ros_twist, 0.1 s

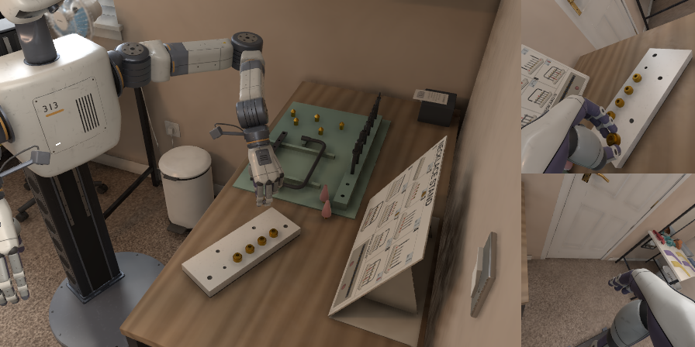R 442 -299 241, 0 -1 -100, 91 -41 0, 96, tips 15 -12 123, 21 106 124, 4 106 125, -13 107 122, -28 104 102. L 513 260 90, 0 0 -100, -88 48 0, 16, tips 15 -29 125, 24 -60 125, 6 -60 126, -10 -41 61, -22 -40 55. Base. Camera 1135 -402 897, -54 57 -62, 73 68 -1

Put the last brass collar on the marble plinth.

right_twist: {linear: {x: 0.000, y: 0.000, z: 0.000}, angular: {x: 0.00, y: 0.00, z: 0.00}}
right_gripper: {position: 0.096}
right_thumb: {thumb_x: 0.000, thumb_y: 0.000, thumb_z: 0.000}
right_index: {index_x: 0.000, index_y: 0.000, index_z: 0.000}
right_middle: {middle_x: 0.000, middle_y: 0.000, middle_z: 0.000}
right_ring: {ring_x: 0.000, ring_y: 0.000, ring_z: 0.000}
right_little: {little_x: 0.000, little_y: 0.000, little_z: 0.000}
left_twist: {linear: {x: 0.076, y: -0.228, z: 0.003}, angular: {x: 0.03, y: 0.00, z: -0.08}}
left_gripper: {position: 0.001}
left_thumb: {thumb_x: 0.000, thumb_y: 0.000, thumb_z: 0.000}
left_index: {index_x: 0.000, index_y: 0.000, index_z: 0.000}
left_middle: {middle_x: 0.000, middle_y: 0.000, middle_z: 0.000}
left_ring: {ring_x: 0.000, ring_y: 0.000, ring_z: 0.000}
left_little: {little_x: 0.000, little_y: 0.000, little_z: 0.000}
cmd_vel: {linear: {x: 0.000, y: 0.000}, angular: {z: 0.00}}
